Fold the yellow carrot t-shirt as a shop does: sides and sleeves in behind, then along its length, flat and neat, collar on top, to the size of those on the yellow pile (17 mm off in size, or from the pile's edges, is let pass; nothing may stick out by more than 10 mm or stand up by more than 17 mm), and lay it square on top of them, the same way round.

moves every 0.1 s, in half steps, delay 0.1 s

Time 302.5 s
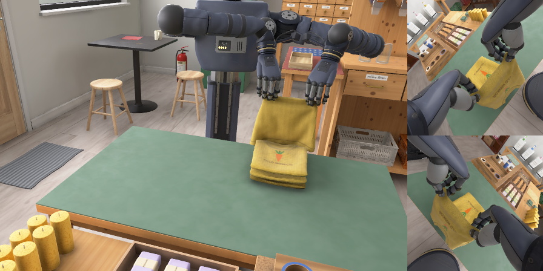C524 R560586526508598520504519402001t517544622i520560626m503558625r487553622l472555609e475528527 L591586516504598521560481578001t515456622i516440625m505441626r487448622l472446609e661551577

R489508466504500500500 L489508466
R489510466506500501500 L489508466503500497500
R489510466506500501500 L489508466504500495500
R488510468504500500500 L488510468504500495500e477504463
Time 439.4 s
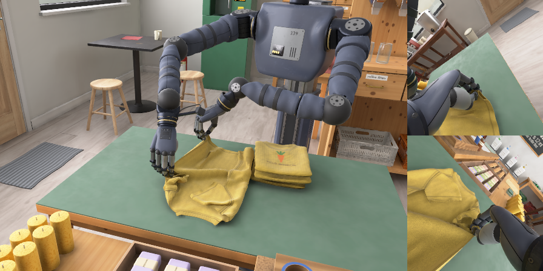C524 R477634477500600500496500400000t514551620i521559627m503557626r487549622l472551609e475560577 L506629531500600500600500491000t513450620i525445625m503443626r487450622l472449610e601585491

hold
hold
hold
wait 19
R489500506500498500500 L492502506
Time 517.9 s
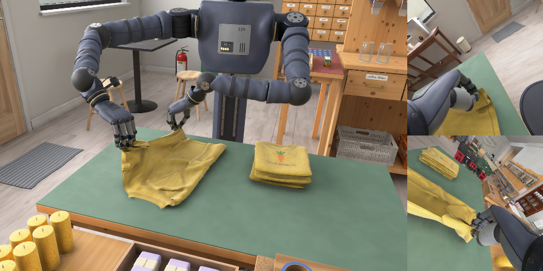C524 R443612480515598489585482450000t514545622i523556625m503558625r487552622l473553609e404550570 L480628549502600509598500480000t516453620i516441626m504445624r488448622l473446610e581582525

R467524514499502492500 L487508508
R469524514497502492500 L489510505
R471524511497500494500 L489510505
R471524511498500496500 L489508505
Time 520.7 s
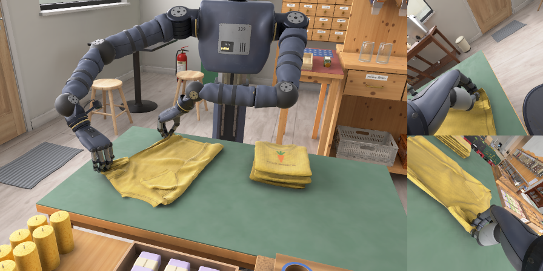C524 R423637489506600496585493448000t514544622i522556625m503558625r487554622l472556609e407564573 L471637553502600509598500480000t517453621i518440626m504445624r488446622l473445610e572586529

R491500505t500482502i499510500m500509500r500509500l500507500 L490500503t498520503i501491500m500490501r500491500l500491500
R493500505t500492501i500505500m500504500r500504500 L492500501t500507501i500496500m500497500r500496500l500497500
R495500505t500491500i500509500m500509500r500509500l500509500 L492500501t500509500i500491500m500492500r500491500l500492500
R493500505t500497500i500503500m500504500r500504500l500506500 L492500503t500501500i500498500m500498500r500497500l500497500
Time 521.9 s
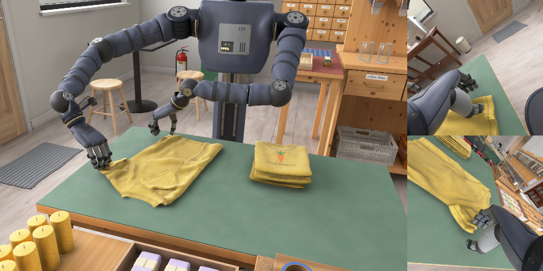C524 R418635491506600496585493448040t515519624i521574625m504574625r487575622l473577609e405563575 L466635554502600508598500480040t515480625i521426626m504426625r488425621l472423610e566585530

R496486500 L496486502
R500494500
hold
R500500500
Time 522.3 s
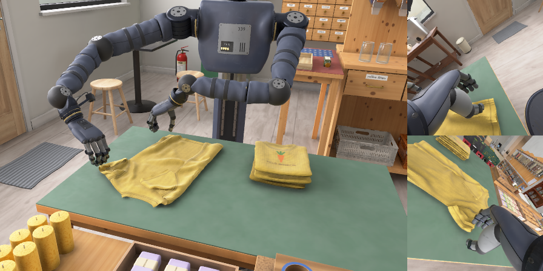C524 R417632492506600496585493448040t515519624i521574625m504574625r487575622l473577609e404561576 L465632554502600508598500480040t515480625i521426626m504426625r488425621l472423610e565584530

R502500500t500498500i500502500m500503500r500502500l500502500 L500500500
R510500497502504500500 L502500500500502502500
R519498492502508502500t500496500i500504500m500504500r500504500l500504500e498490498 L506500499503504506500
R523498491502510502500 L508500501503506508500
R521498491504510500500t500496500i500504500m500503500r500504500l500504500 L506500501501506508500
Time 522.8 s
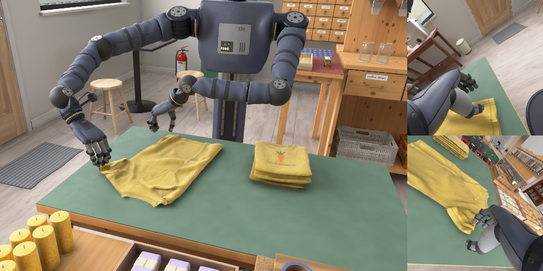C524 R418632491506600497584493447044t515518624i521576625m504577625r487577622l472578609e404561576 L465632554501600509598501479040t515480625i521426626m504426625r488425621l472423610e567585530

R515498494504508500500t500497500m500503500l500503500 L506502501501504506500
R513498494502508502500t500497500i500503500m500503500r500503500l500503500 L504504502503504506500
R510500497502510502500t500497500i500503500m500503500r500503500l500503500 L504504500503506506500
R506500499504508500500t500496500i500503500m500503500r500503500l500503500 L506504499501506506500
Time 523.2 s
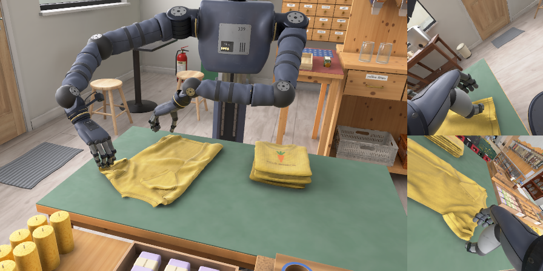C524 R422632489506600499581495441052t515513624i521580625m504581625r487581622l472583610e404560576 L466632555496599510597506476040t515480625i521426626m504426625r488425621l472423610e570586530

R502506500502506500500t500496500i500504500m500504500r500503500l500503500 L504504500501506506500
R502512500t500497500r500503500l500503500 L502504502503506506500
R500518500t500497500i500503500m500503500r500504500 L500504500
R500520500i500502500m500502500l500501500 L500506500
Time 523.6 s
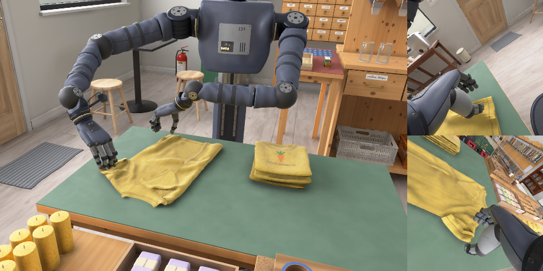C524 R424633489505600500577496436060t515509624i521585625m504585625r487585622l472588609e404560576 L467633555492599512595511471040t515480625i521426626m504426625r488425621l472423610e572587530

R502518500 L500508500
R502512500 L502510502
R500510500 L502510500
R500510500 L500512500
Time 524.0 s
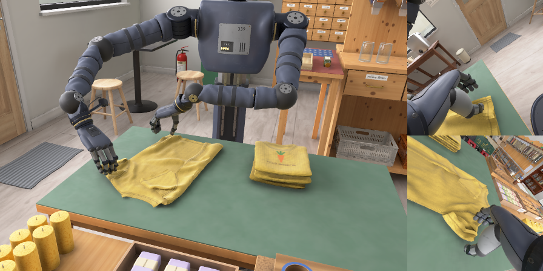C524 R424637489505600500577496436065t515507624i521587625m504587625r487588622l472589609e405562575 L467635555491599512595512471040t515480625i521426626m504426625r488425621l472423610e572588531

R500508500 L500514500
R500506500t500501500i500499500r501496500l501497500 L500514500
R498502502t501506500i500496500m500499500r501493500l501494500 L498508502
R498500502t500504500m500497500r500497500l500499500 L494502503
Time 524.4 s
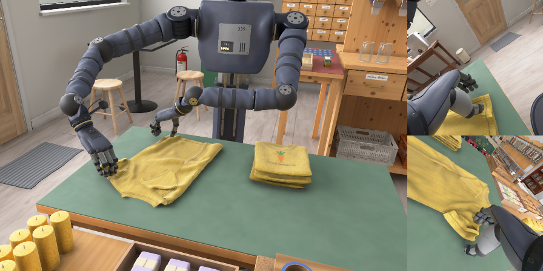C524 R424639489505600500577496436065t515507624i521587625m504587625r487588622l472589609e405563575 L467637555491599512595512471040t515480625i521426626m504426625r488425621l472423610e572589531

R497500504t501507500i500496500r500496500l500497500 L494500503e494494497
R497500504t501516499i500491500m500494500r500496500l500496500 L494500503
R496500502t500501500i500498500m500499500l500496500 L494500503
R496500502t500509499i500493500m500496500r500495500l500495500 L494500503
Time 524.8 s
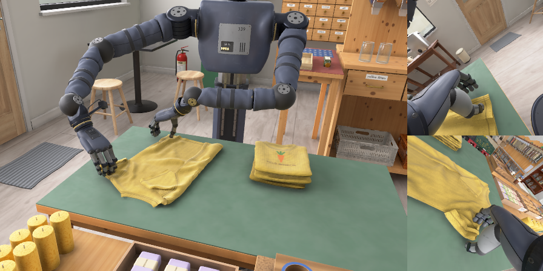C524 R423639490505600500577496436050t516517624i521580625m504583625r488581622l473582610e405563575 L465638555491599512595512471040t515481625i521426626m504426625r488425621l472423610e571589531

R495500505t500509498i500493499m500494499r500494500l500494500 L496500502
Rt500512498i500492499 L496500502
R497500504t501516496i499490498m500492499r500495500l500496500 L494500503
R497500504t501509498i500493499r500495500l500496500 L494500503
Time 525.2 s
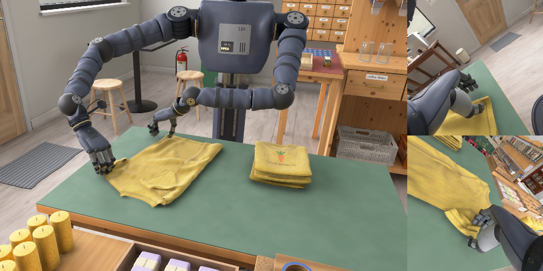C524 R422639490505600500577496436032t516528623i521572624m504577624r488574622l473576610e405563576 L464638556491599512595512471040t515481625i521426626m504426625r488425621l472423610e569589532

R497500504t500503500i500496500m500496500r500495500l500495500 L495500505
R496500502t499497502m500498501r500495500l500495500 L495500505
R496500502t499495502i500500501r500496500l500496500 L494500503
R496500502t500498501m500498500r500497500l500497500 L494500503
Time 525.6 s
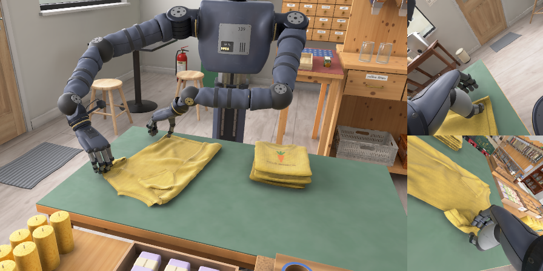C524 R421639491505600500577496436018t516535621i521566624m504572624r488569622l473571610e405563576 L463638556491599512595512471040t515481625i521426626m504426625r488425621l472423610e568589532

R497500504t500499501i500499501m500498500r500497500l500497500 L494500503
R497500504t500498501i500499500 L496500502
Rm500498500r500498500l500498500
Rr500498500l500498500
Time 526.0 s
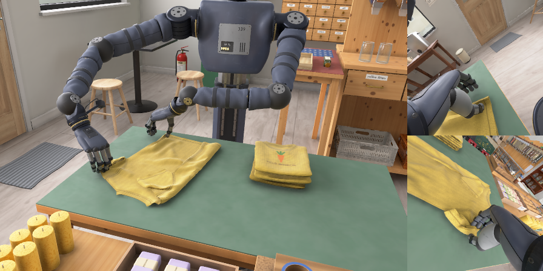C524 R420639492505600500577496436021t516532623i521566625m504570625r488564622l473566610e404563577 L462638557491599512595512471040t515481625i521426626m504426625r488425621l472423610e567589533

Rt500498500
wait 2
R500496500t500498500i500502500m500501500r500502500l500502500
R500492500t500495501i500505501m500502501r500507500l500507500
R500490500t500493501i500506501m500503501r500510500l500509500 L500500500
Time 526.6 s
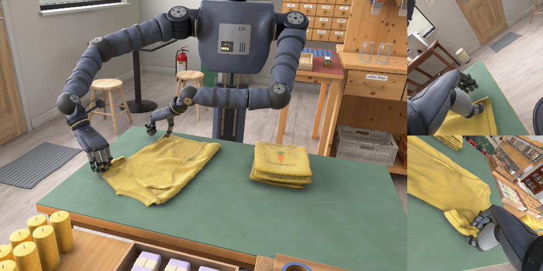C524 R420639492505600500577496436024t515529624i521566625m504569625r488563622l472565610e404563577 L462638557491599512595512471040t515481625i521426626m504426625r488425621l472423610e567589533

R502490500i500505500m500503500l500508499
R506490503506504503500
R513492505513510507500i500501500
R523492507515512508500
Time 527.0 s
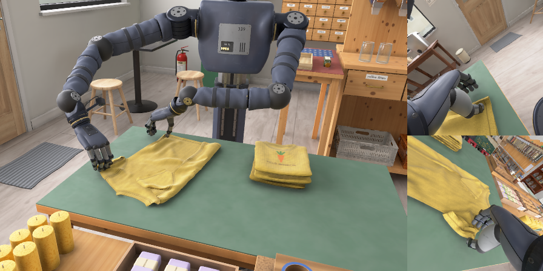C524 R421637492504600502576498435035t515522625i521572625m504572625r488573622l472575609e404561577 L462638557491599512595512471040t515481625i521426626m504426625r488425621l472423610e567589533

R532492512515512508500e494476499 Lt501500499
R536492514513512509500e494476499
R534494514513512509500
R525496511515512508500
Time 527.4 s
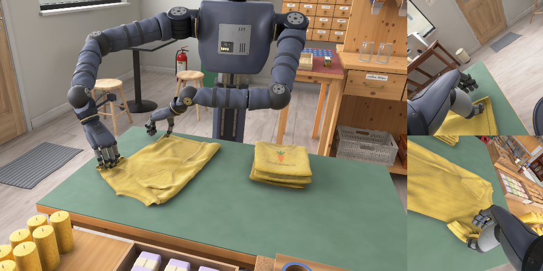C524 R426635495499599513570510429036t515522625i521572625m504573625r488573622l472575609e403557577 L462638557491599512595512471040t515481624i521426626m504426625r488425621l472423610e567589533

R519498506515510508500
R510504503509506505500 L500500500t500500501
R504510502
R497508506
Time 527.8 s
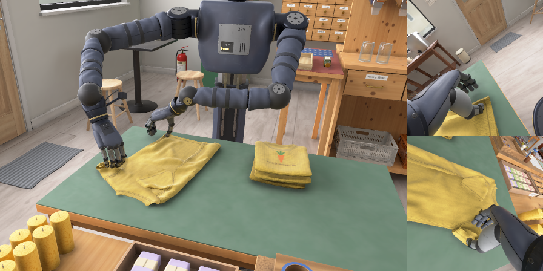C524 R430635497494597522564521426036t515522625i521572625m504573625r488573622l472575609e403555575 L462638557491599512595512471040t515481624i521426626m504426625r488425621l472423610e567589533

R491504509
R489500511
R490500513
R490500513
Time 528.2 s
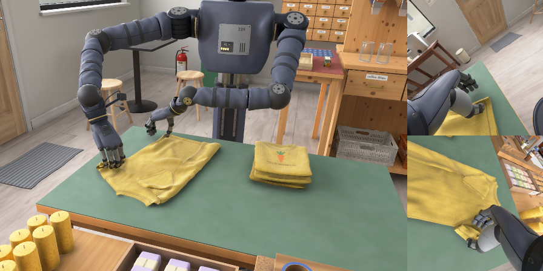C524 R429636498494597522564521426036t515522625i521572625m504573625r488573622l472575609e402555576 L462638557491599512595512471040t515481625i521426626m504426625r488425621l472423610e567589533

R490500513
R491498511
R489498511
R490500513
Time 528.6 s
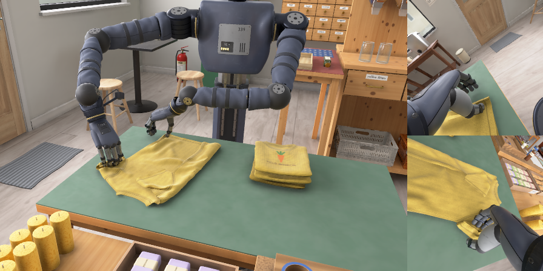C524 R427636501494597522564521426036t515522625i521572625m504573625r488573622l472575609e401555579 L462638557491599512595512471040t515481625i521426626m504426625r488425621l472423610e567589533

R490500513
R489500511
R489500511
R490500513
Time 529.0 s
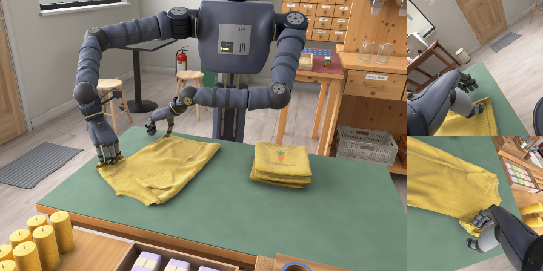C524 R425636504495597522564520426036t515522625i521572625m504573625r488573622l472575609e400554582 L462638557491599512595512471040t515481625i521426626m504426625r488425621l472423610e567589533

R491500513
R491500513
R489500511
R489500511
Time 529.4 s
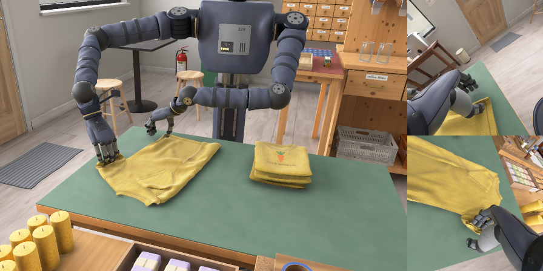C524 R423636506494597522564520426036t515522625i521572625m504573625r488573622l472575609e399554584 L462638557491599512595512471040t515481625i521426626m504426625r488425621l472423610e567589533

R490500513
R490500513
R489498511
R495492507
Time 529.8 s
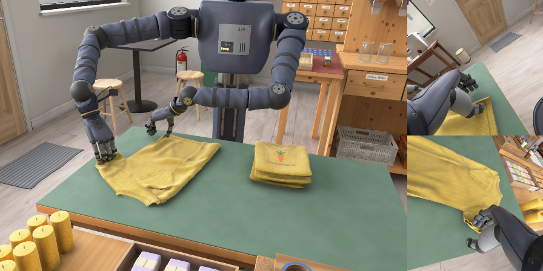C524 R420636509495597522564520426036t515522625i521572625m504573625r488573622l472575609e398553587 L462638557491599512595512471040t515481625i521426626m504426625r488425621l472423610e567589533

R498486502
R500480500
R500478500
R500486500
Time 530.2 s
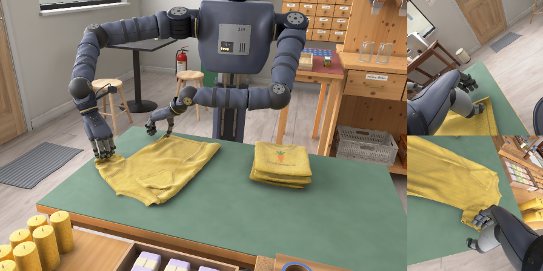C524 R419634510495597522564520426036t515522625i521572625m504573625r488573622l472575609e398552588 L462638557491599512595512471040t515481625i521426626m504426625r488425621l472423610e567589533

hold
hold
hold
hold
R491500489496490497500m500499500l500499500 L500500500498500498500i500501500r500501500l500501499
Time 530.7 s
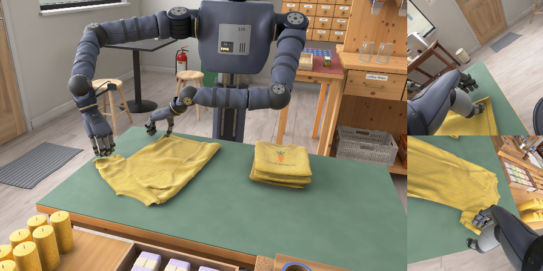C524 R419632510494597522564521426036t515522625i521572625m504573625r488573622l472575609e398552589 L462638557491599512595512471040t515481625i521426626m504426625r488425621l472423610e567589533

R481502476491480491500i500499500r500499500 Lt500499500m500501500
R477504473491476489500 L500500500500502496500
R479504474489476491500t500501500 L500502500499502494500i500501500r500501500
R481504476489476491500e512514468
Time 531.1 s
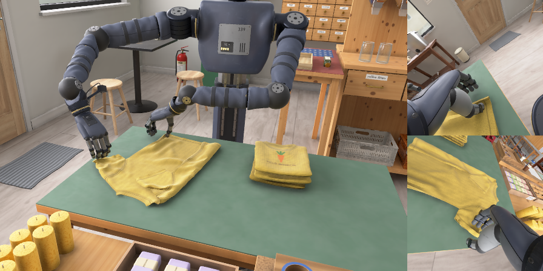C524 R415632505498599516575512435035t515522625i521571625m504572625r488572622l472574609e399554585 L462638557494599511595510470039t515480625i521427626m504426625r488426621l473424609e566588532

R483504480489476491500r500499500l500499500e513514470 L502500500498500496500t500499500m500501500r500501500l500501500
R486506484489476491500i500499500m500499500e515518470 L502500500498500496500
R486506486489476491500t500501500m500500501e515516470 L500500500498502496500t499499500i500501500m500501500r500501500
R489508491491476491500m500499500e517518472 L500500500500502496500
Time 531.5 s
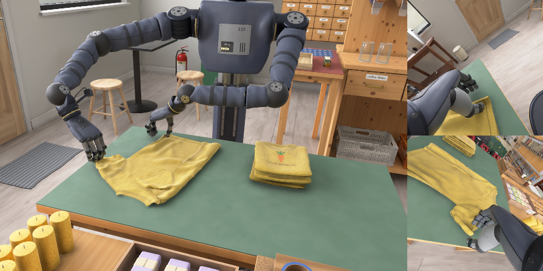C524 R412634501503600507586501449034t515522625i521571625m504571625r488571622l472574609e402558579 L462639557497599510595506469037t516479625i521427626m504427625r488427621l472425609e564587532

R493508495491478491500 L500502502499502494500t500499500m500501500l500501500
R498508498493486495500
R500506498 L500500500498500496500t500499500i500501500m500501500r500501500
R500508502 L502500500498500496500
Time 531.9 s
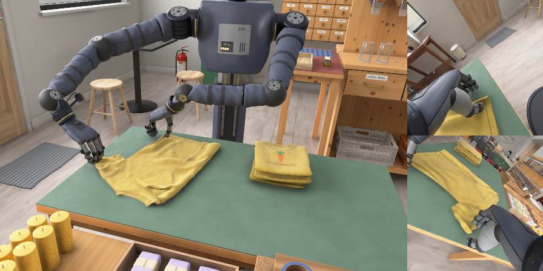C524 R411635499507600502592494460032t515523625i521570625m504571625r488571622l472573609e405561574 L462639557500600509595503468036t515479625i521428626m504428625r488427621l472426609e563586532

R500510502 L500500502499502494500t500499500m500501500l500501500
R500512500 L500502500499502494500
R500510498 L500502500498500496500t500499500i500501500r500501500
R502510500 L502500500498500496500
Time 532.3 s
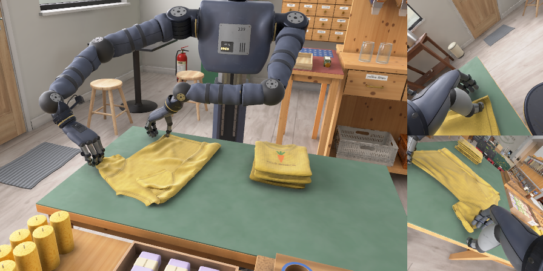C524 R411638499507600502592494460032t515523625i521570625m504571625r488571622l472573609e406562573 L462639557504600508595499467034t515478625i521429626m504429625r488428621l472426609e561585532

R502510500 Le495506507
L500500500500500498500
R500502500
hold
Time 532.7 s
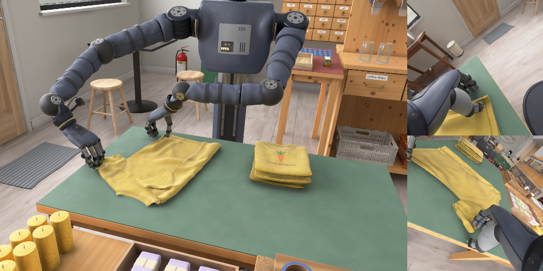C524 R411639499507600502592494460032t515523625i521570625m504571625r488571622l472573609e406563573 L462639557506600507595497468033t515477625i521430626m504429625r488429621l472427609e560586533

hold
R502500500r500497500l500497500 L504500500t500498500i500501500r500503500l500503500
R504500500t500507499i500497500m500498500r500494500l500494500 Lt500492498i500504499m500502499r500506500l500507500
R506500499t500504500m500497500r500497500l500497500 L506500499t500496500i500504500m500503500r500502500l500503500
Rt500507499i500497500m500498500r500496500l500496500 L506500499t500492498i500504499r500504500l500504500
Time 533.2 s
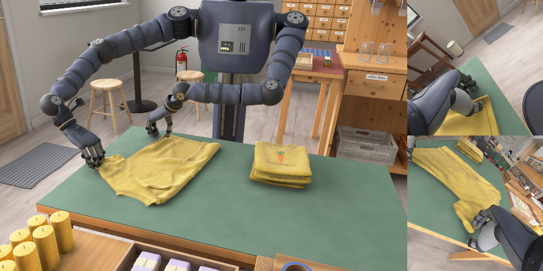C524 R411639499507600502592494460030t515525624i521570625m504570625r488568622l472570609e406563573 L463639557506600507595497467029t515475624i521431625m504430625r488432621l472430609e560586533

R504498500t501516496i500491498m500495499r500497500l500496500 Lt501484495i500508498m500504499l500503500
R506498499t499503500i500495500m500495500r500497500 L504500498t500498500i500504500m500505500r500504500
L504500498
R504500498t500502500i500498500m500499500r500496500l500497500 L506500499t499505503i500501501m500504501r500503500l500503500
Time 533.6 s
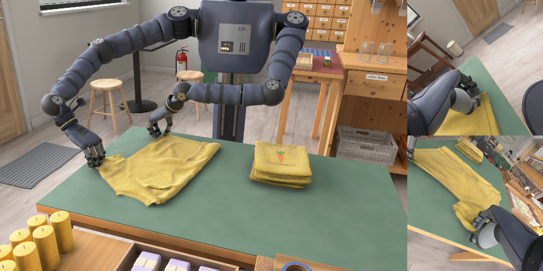C524 R412639499507600502592494460011t516537622i521562624m504565625r488564622l472566609e406563573 L464639557506600507595497468011t516462622i521439624m504435625r488436621l472434609e561586532

R506500497t502519493i500490496m500495498r500496500l500496500 L506500499t500502501i501500500m500501500r500504500l500505500
R506500499t504532485i499483493m500491496r500496500 Lt501489497i500506498m500503499r500505500l500505500
R504500500l501497500 L504500500t500499500i500501500m500501500l500504500
R504500500t503521489i499486495r500498500 L506500499t501491497i500504499m500503499r500503500
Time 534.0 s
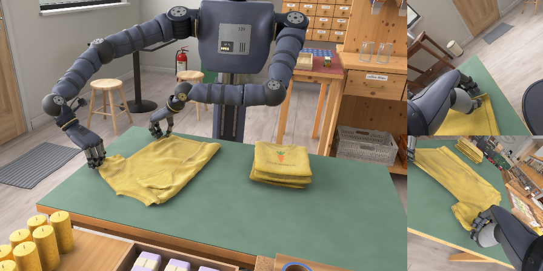C524 R413639498507600502592494460001t516543621i521558623m504561624r488560622l472562609e406563573 L465639556506600507595497467014t515467624i521439625m504438625r488440621l472438609e562586532

R506500499i500484494m500497499l500498500 L506500497t499503501i500499501m500502500r500501500
R506498499t504520489i500483494m501496499r500498500l500498500 L506500497t499500501i500502501m500504500r500505500l501504500
R506498497t504520489i499482493r500498500 Lt499502502l501504500
Rm500496499r500498500l500498500 L504500500t500499501i500504500m500504500r500505500l500504500
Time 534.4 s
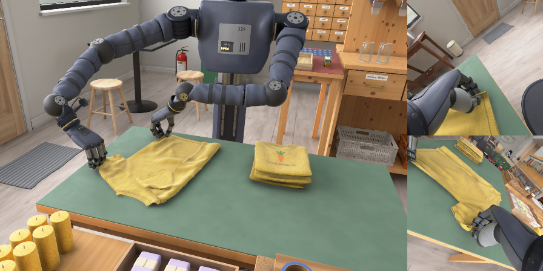C524 R414639498507600502592494460000t516548619i522560624m504556622r488558622l472559609e406563573 L466639556506600507595497467006t516462623i521442625m504441625r488443621l472441609e563586532

R502500500t503520489i498481493m500496499 Lt500497500i500505500m500504500r500505500l500504500
Rr500499500 Lt500496500i500505500m500504500r500505500l500504500
Rt504521489m500496499r500499500l500499500 Lt500496500i500505500m500504500r500504500l500505500
Ri497480492m500495499r500498500l500498500 Lt500495500i500506499m500505500
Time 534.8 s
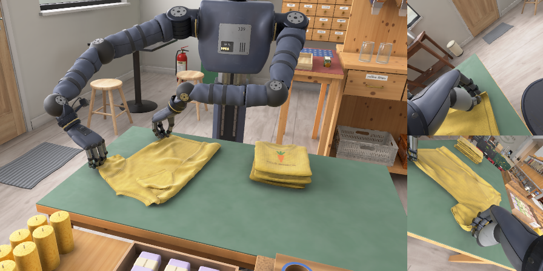C524 R414639498507600502592494460000t516548619i523559625m504555622r488556622l472557609e406563573 L466639556506600507595497468001t515462624i521446626m504446625r488450622l472447609e564586532

Rt503521489 Lt500494500i500507498m500505500
Rt503521488m501495498r500498500 Lm500506499
Rt504522488i497479491l500499500 Lt501485495i499509497m500504498
Ri497478491 Lt503472488i498514494m501508496
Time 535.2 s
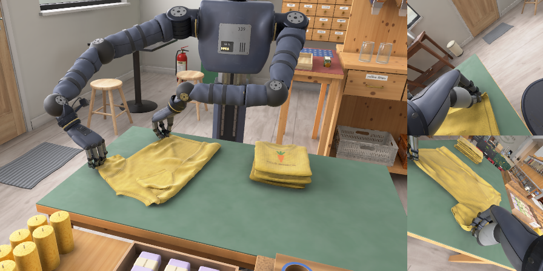C524 R414639498507600502592494460000t515549620i522560626m504554623r488553622l472555609e406563573 L466639556506600507595497467000t515461626i522450625m504449626r488453622l472451609e564586532

Lt505461478i497519490m501511493
R502494500m500494497r500499500l500499500 L502498500t505462479i497519490m501512493
R504488498t507522488 L504494500
R506484497 L504488498t507466481m504512494
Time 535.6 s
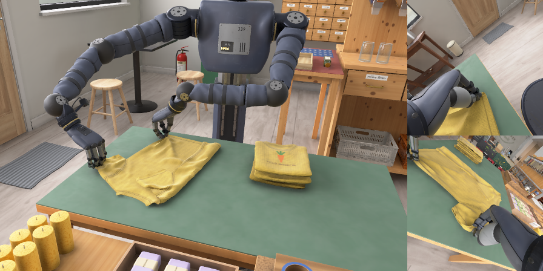C524 R415639498507600502592494460000t512549620i517561626m504555624r488552622l472554609e406563573 L466639556506600507595497467000t513455624i522453625m501449626r488453622l472451609e564586532

R508482497 L504488498
R506482497i503476491m501493497 L504488498
R506482497 L504488498
R504488498t507523487 L502492500
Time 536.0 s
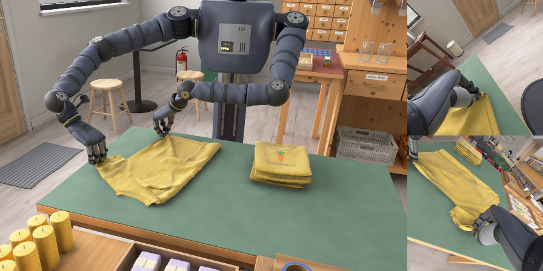C524 R416635498507600502592494460000t512549620i517561626m503554624r488552622l472554609e405561574 L467637555506600507595497467000t514454624i522451625m504447627r488453622l472451609e565585531

Ri501476490r500499500l500499500
hold
Rm501496498
Rt505523487i497476490r500499500
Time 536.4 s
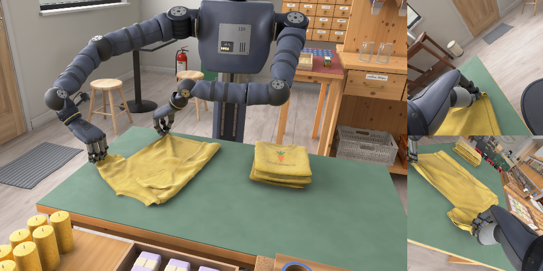C524 R416634497507600502592495460000t514550620i522560626m504551623r488551622l472553609e405561574 L467636555506600507595497468000t514454624i522451625m505447627r488453622l472451609e565585530

Lt505468482i497520490
Rl500499500 Lt504479490i498511495m500508495r500496500l500497501
Lt502499498i499497500m500499498r500493500l501494500
Lt501509500i500496499m500495498r500492500l500490500
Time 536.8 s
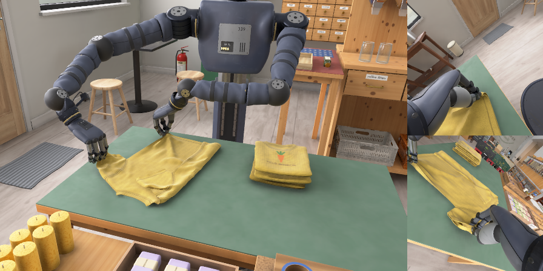C524 R416634497507600502592494460000t516552620i526558626m505551623r488550622l472553609e405561574 L467636555506600507595497467000t514454624i522450626m504447627r488452622l472450609e565585530

Lt501511501i500493500m500495499r500492500l500493500
Lt501511501i500494500l500494500
Lt500504501m500499500
hold
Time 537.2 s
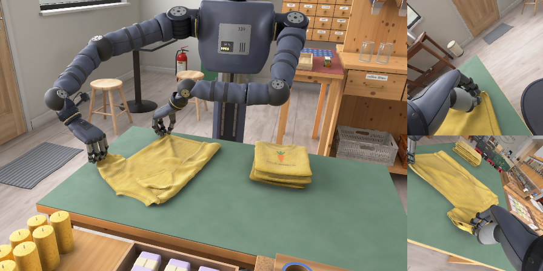C524 R416634497507600502592494460000t516552620i527558626m505552623r488550622l472552609e405561574 L467636555506600507595497467005t515463624i522444625m504442625r488443622l472441609e565585530

Lt500502500i500496500m500497500r500496500l500496500
L500498500
hold
hold
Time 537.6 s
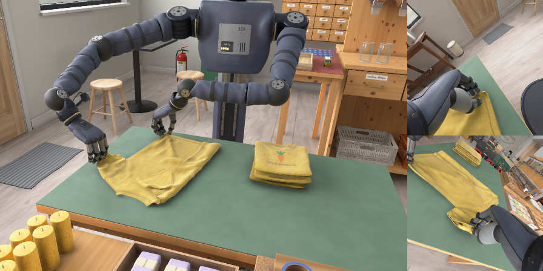C524 R416634497507600502592494460000t516552620i527558626m505552623r488550622l472552609e405561574 L467636555506600507595497467013t515467624i521439625m504439625r488439622l473436609e565585530

L502500502t500504500i500496500m500496500r500496500l500496500
Lt500504500
hold
hold
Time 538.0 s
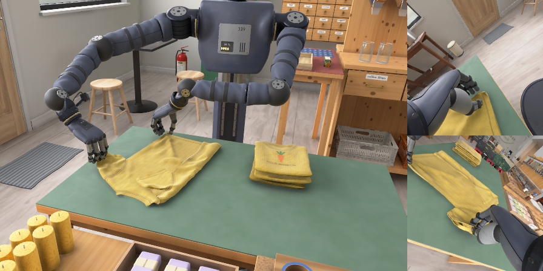C524 R416634497507600502592494460000t516552620i527558626m505552623r488550622l472552609e405561574 L467636556506600507595497467020t515471624i521435625m504436625r488435622l473433609e565585530

Lt500505500i500496500m500496500r500496500l500496500
Lt500504500m500496500r500496500
L500498502
hold
Lt500505500i500496500m500496500r500496500l500496500
